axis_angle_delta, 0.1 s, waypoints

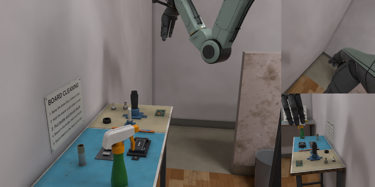R 521 -253 340, 16 1 -99, 39 -92 5, 115, tips 19 -13 148, 27 125 149, 5 126 150, -16 126 145. Camera -5 1041 457, 44 -85 -30, -89 -46 -2

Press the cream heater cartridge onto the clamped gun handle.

gripper: 11.2; index: -0.3 0.0 0.0; middle: 0.0 -2.3 -0.2; ring: 0.0 -1.2 0.1
